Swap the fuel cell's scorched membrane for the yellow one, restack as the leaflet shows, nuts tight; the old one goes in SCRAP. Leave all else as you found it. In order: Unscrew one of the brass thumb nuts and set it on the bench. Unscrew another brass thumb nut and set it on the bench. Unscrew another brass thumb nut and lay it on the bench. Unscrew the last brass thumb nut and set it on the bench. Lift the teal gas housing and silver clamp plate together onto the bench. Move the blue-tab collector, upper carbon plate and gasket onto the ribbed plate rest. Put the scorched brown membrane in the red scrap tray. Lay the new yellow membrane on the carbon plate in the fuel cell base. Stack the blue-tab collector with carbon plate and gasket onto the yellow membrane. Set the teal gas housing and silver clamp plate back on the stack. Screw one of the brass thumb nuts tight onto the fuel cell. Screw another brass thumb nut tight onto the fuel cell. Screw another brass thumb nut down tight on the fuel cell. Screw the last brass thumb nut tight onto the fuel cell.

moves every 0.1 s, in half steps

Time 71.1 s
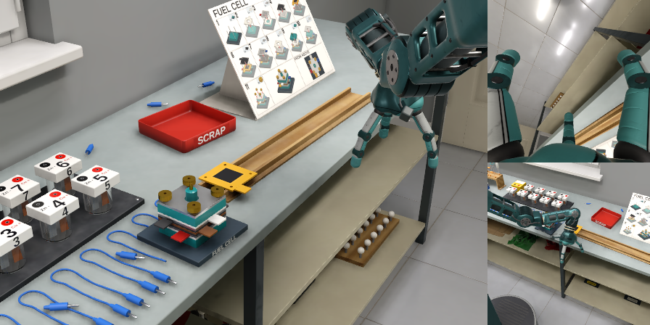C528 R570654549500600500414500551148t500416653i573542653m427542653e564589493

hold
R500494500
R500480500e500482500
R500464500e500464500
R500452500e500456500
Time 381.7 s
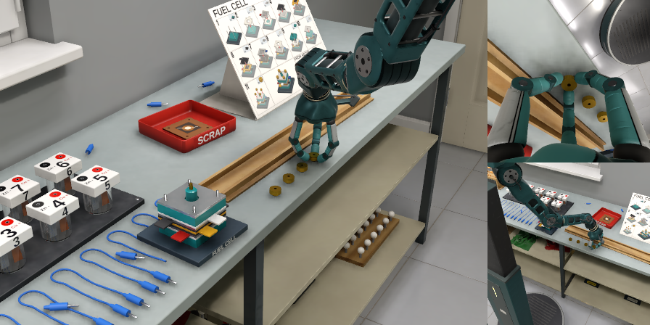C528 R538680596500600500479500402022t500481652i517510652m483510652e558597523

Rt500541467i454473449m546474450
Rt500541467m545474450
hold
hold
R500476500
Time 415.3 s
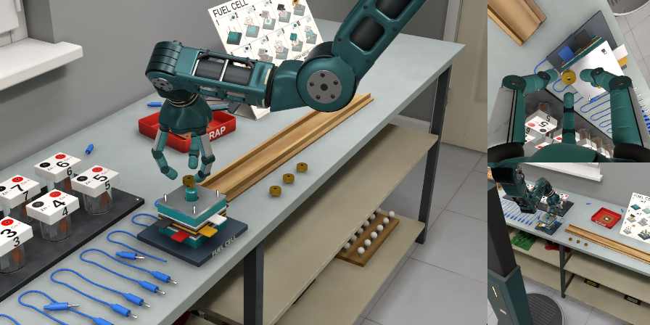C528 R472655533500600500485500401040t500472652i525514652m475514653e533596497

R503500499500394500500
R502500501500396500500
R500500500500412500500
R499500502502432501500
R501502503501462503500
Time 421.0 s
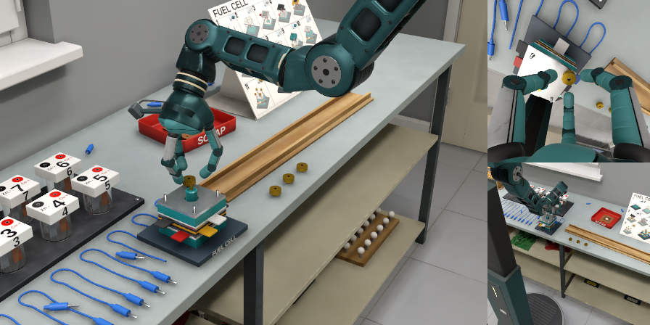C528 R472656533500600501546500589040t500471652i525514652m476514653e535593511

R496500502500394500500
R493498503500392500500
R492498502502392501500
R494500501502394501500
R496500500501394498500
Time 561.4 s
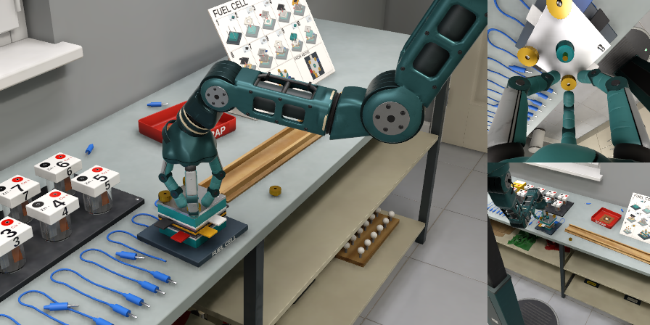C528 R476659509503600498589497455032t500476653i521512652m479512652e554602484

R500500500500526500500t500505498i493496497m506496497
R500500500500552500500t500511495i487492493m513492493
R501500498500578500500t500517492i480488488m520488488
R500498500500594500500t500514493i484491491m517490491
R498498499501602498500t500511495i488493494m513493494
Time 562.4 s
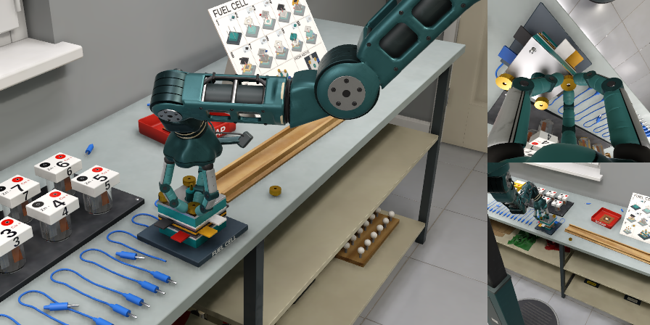C528 R476660509498600498459497409019t500482651i515509651m484509651e534590484

R500500500500606504500m518489489
R500498500500606504500
R500498500498604503500
R499500502496604502500
R499500502495604504500
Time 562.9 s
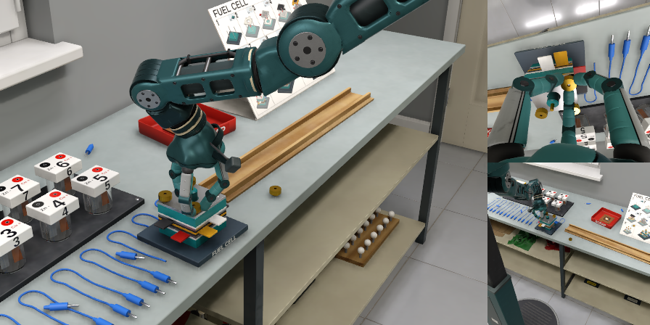C528 R476660509494600501401494484019t500483651i515509651m484509651e522576491

R499498502495602504500t500513494i484490491m516490491
R499498502496588502500t500515492i482489489m519488489
R499500502497568501500t500514493
R501500503497540501500t500515492m519488488
Rm519488488
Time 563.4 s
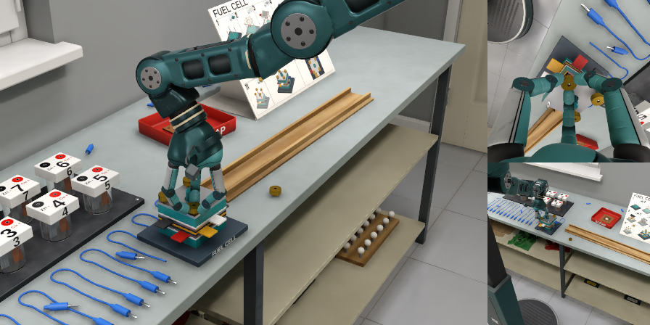C528 R476659509494600503414494551019t500483651i515509651m484509651e521574497

R499500502
hold
hold
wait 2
R499502502t500526484i469482476m531481476
R499504502500506500500t500538470i457475454m543474454
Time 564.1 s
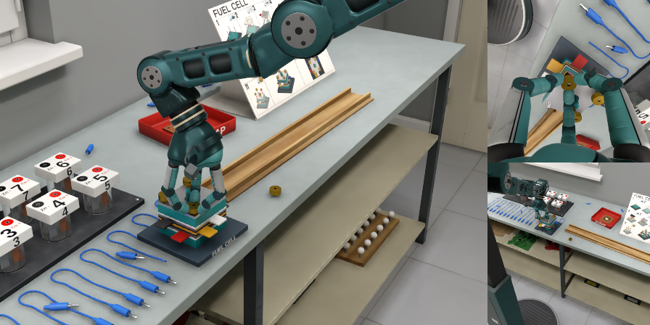C528 R476660509494600503415494552019t500483651i515509651m484509651e521573497

R499504502500516500500t500541467i455474448m545473449
R499502502499526502500t500540467
R499502502499534502500i455474449m545474449
R499502502498536499500
R499502502498538499500t500539468
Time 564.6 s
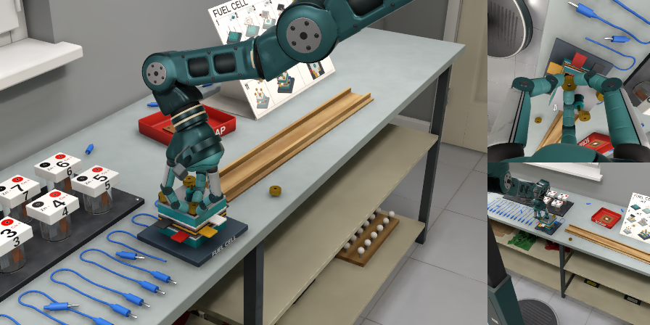C528 R476660509495600503428494569017t500484650i515509650m485509651e523575498

R499502502497536501500
R496500502499524502500t500537471
Ri454473448m546473448
hold
hold
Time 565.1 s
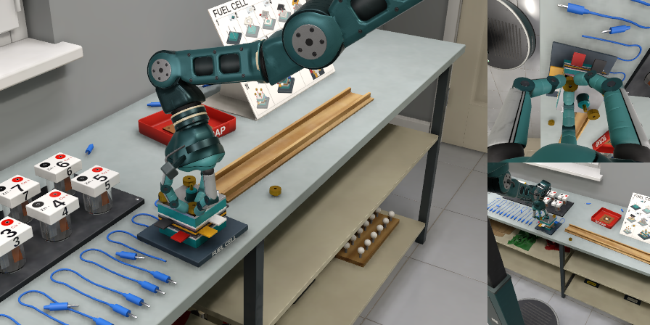C528 R476660509496600503440495580017t500486649i515509650m484509651e526578498

R499500506500516500500
R497500505500528500500
R499500506500522500500
hold
Rt500536472m547473446
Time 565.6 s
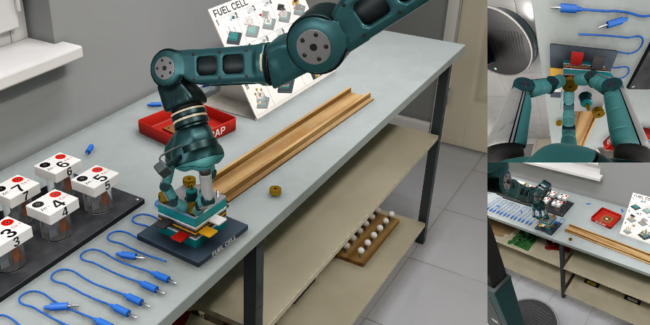C528 R476660509496600504450495587017t500486649i515509650m484509651e527580498

hold
Rt500528480i461478464m540477463
Rt500511494i484491491m517491491
R499502506t500499500i500500501m500500501
R500502504i501500500m499501500
R501500503t500500499i501501500m498501500
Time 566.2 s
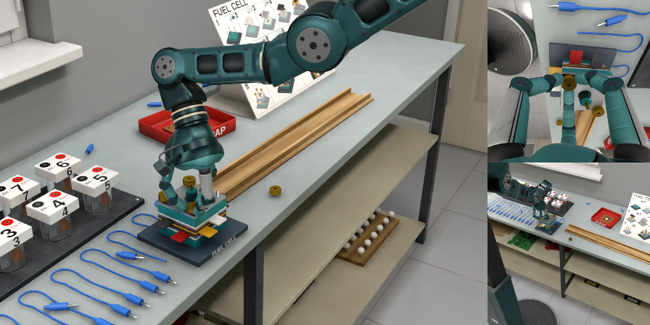C528 R476660509496600504451495587022t500482650i517510652m483510652e527580499

R499490502498496499500t500500499i501501499m498501500
R499478502499486497500t500496499i504503499m495503500
R500476500499468497500t500491501i507504500m494504500
R501486498500448500500t500491502m494503501
R501492498502426501500t500494502i504502501
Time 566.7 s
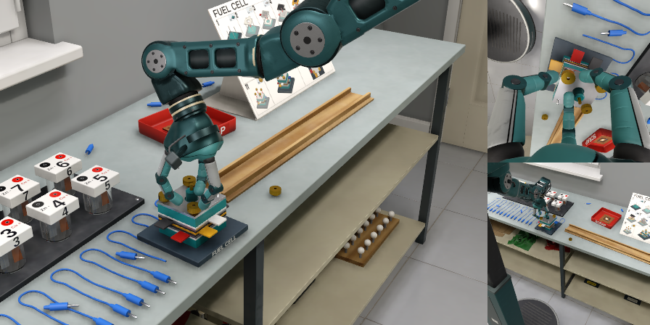C528 R476655510496600502427495568038t500473651i524514651m477513652e525577498

R501498498503408499500
R500500500501402498500t500499501
R498500499501402498500
R498498499503402499500
R501500498503404499500
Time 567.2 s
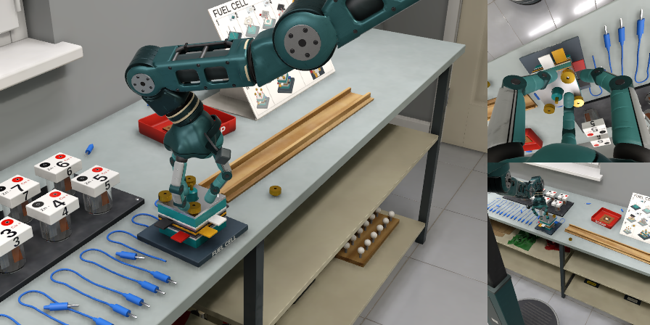C528 R476655509495600500400495491040t500472652i524514652m476514652e522576492

R504500498501418498500
R503500499501436498500
R500500500501464498500
hold
hold
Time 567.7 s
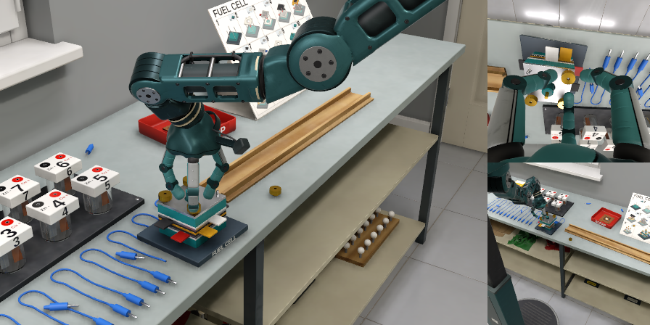C528 R476655509497600499416497446040t500472652i524514652m476514652e526582487

hold
hold
R502490501e502492501
R502480501e502482501
R500478500e500476500
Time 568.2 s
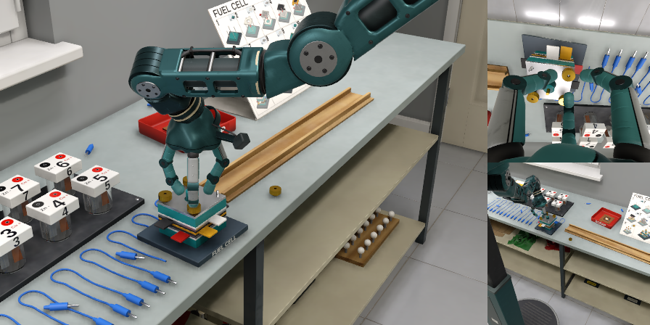C528 R476653509497600499416497446040t500472652i524514652m476514652e526580487

R500488500e500484500
R500496500
hold
hold
R507488511500492500500
R521476527500482500500
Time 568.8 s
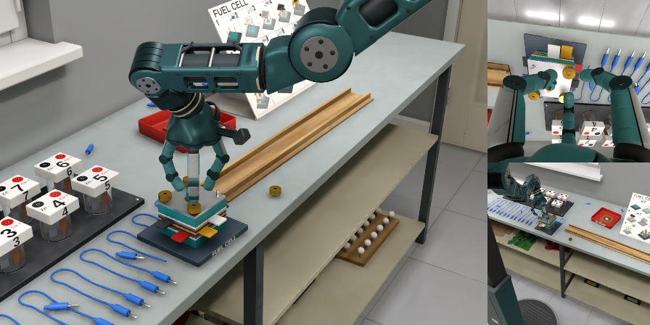C528 R477650510497600499417497444040t500472652i524514652m476514652e527580487

R540484549500466500500
R557496571501452498500
R565500581501446498500
R566500583503444499500
R562500581503442499500
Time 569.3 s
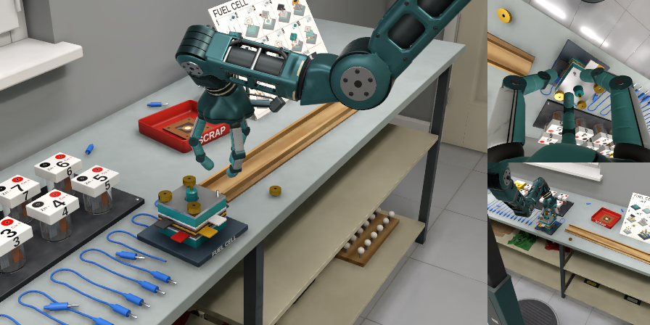C528 R491648529498600498448497415040t500472652i524514652m476514652e545592491

R564500580504442498500
R564500580503444499500
R562502579501446498500
R561508576501448498500
R555518567503452499500
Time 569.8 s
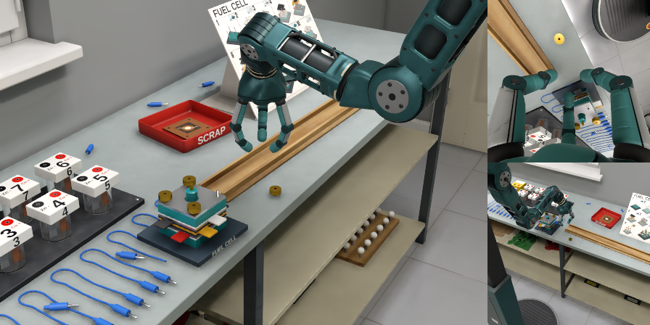C528 R509649551500600499498499400040t500472652i524514652m476514652e561598494

R539538550503464499500
R525560532503476499500
R512580515502488501500
R505592503
R500580500
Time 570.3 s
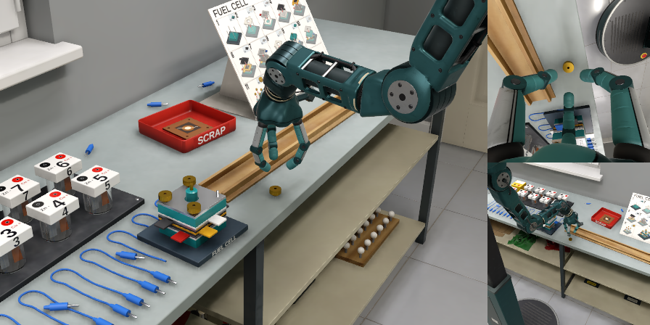C528 R515667559500600499518500402040t500472652i524514652m476514652e565599496

R498558499
R498530499
hold
hold
hold
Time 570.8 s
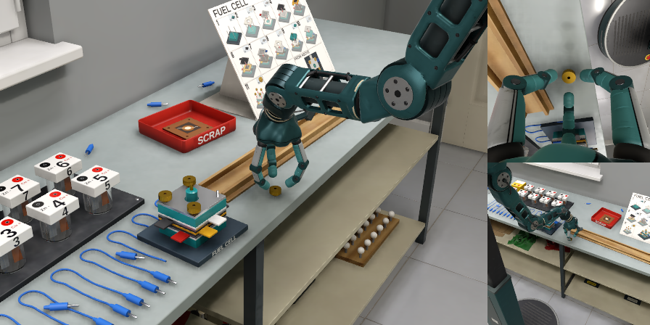C528 R515675559500600500518500402040t500472652i524514652m476514652e564599497

hold
R500512500
R500524500
R500526500
R500520500
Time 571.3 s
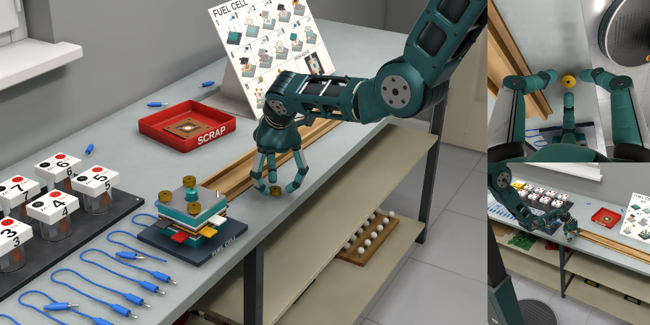C528 R515679559500600500518500402040t500472652i524514652m476514652e563598498

R500512500
R500504500500498500500
hold
hold
Rt500503500i499499501m502499500
Rt500508500i494497501m507496500
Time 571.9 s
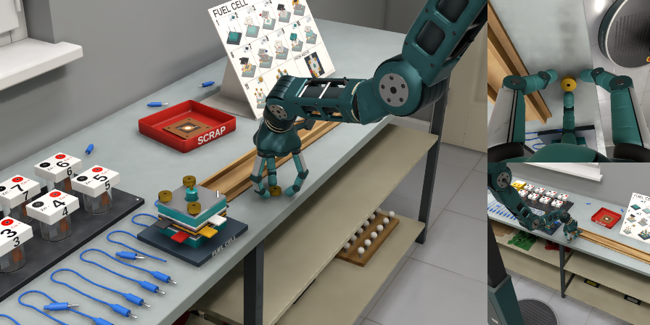C528 R515680559500600500519500402040t500472652i524514652m476514652e562598498

Rt500512500i490494500m510494500
Rt500504499i494497498m506497498
Rt500519490i475486485m524486485
Rt500533478i461478467m539478466
Rm537479468
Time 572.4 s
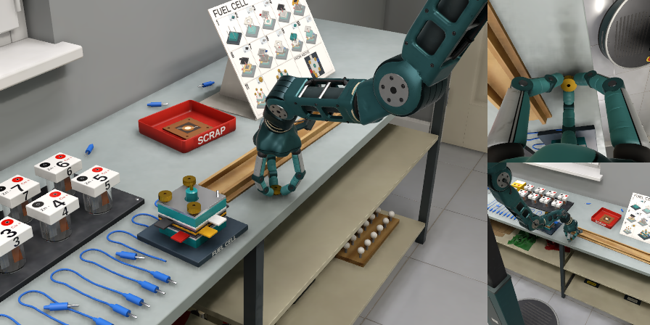C528 R515680559500600500519500402018t500483651i515509650m485508650e562598498

hold
Rt500532479i463479468m537478467
Rt500532478i463478467m538478466
R499496502t500533477i461478465m539477464
R499476502t500534476i461477464m540477463
R500450500t500535475i460477462m540476462
R501424498t500535474i460476461m541476460
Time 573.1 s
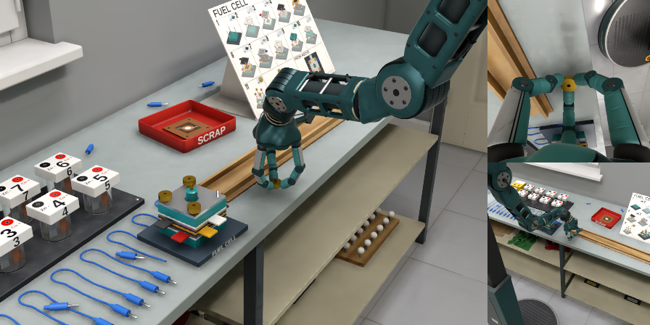C528 R515675559500600500519500402017t500483651i515508650m486508650e564599497

R499404497t500537471i458475457m542475456
R496400495498498499500t500540467i456474450m545474450
R490408486498492499500t500540468
R472434466501478498500
R455464444500466500500i456474451
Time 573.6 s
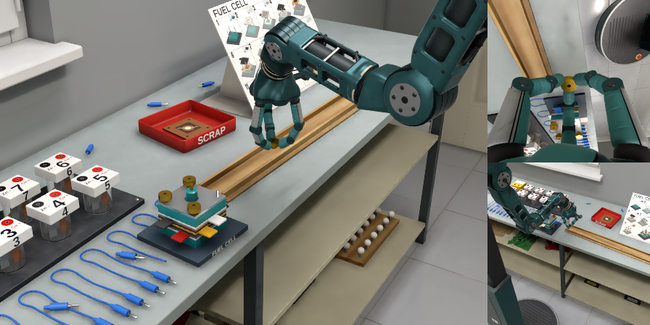C528 R512651555500600501527501404017t500484650i515508650m486508650e566600494

R443484429498456499500
R435496419498448499500
R432500416500446500500
R434502417500448500500
R437504420499450502500
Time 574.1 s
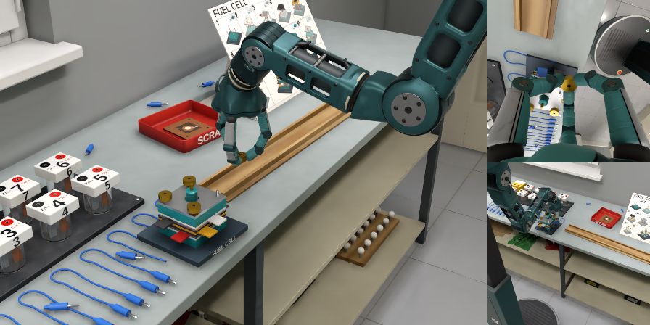C528 R495649533501600501568500426017t500484650i515508650m486508650e563601488

R443510429499456502500
R464524456499472502500
R486536484
R499526497497498501500
R502510501
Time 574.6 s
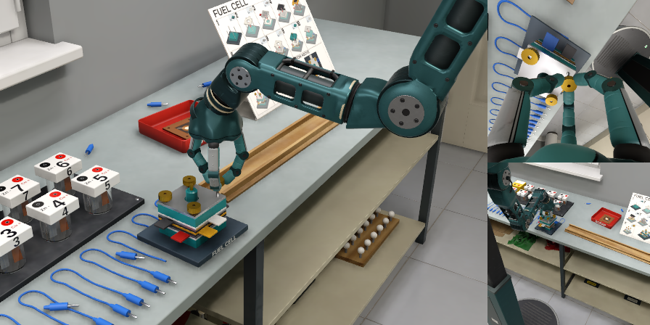C528 R486655523501600500582500443017t500484650i515508650m486508650e561600486

hold
hold
hold
hold
R500504500
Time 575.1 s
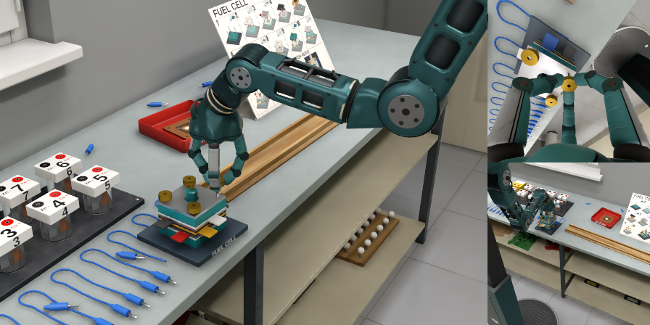C528 R486655523500600500582500443017t500484650i515508650m486508650e561600486

R497510501
R497512501
R498512499
R500514500
R500514500
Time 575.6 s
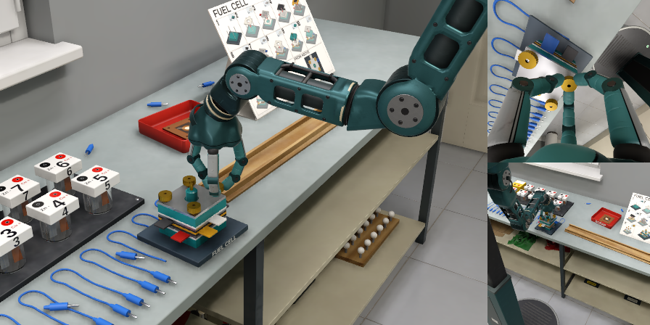C528 R486659523500600500582500443017t500484650i515508650m486508650e561600486

R500508500
hold
hold
R500500500500528500500
R500500500500560500500
